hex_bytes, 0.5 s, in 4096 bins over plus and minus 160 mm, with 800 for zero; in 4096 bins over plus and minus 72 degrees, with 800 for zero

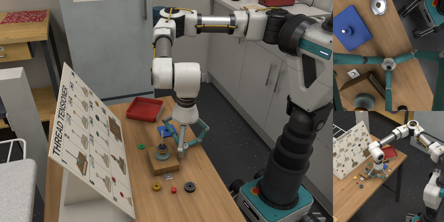R 63 660 681, 0 100 0, 75 0 -67, 26, tips 0 -19 166, 17 10 167, -17 10 167. Camera 640, 1 58 81, 100 -1 0

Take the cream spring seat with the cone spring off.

801800800800800800D3280077C82B88885C83D76E84A842
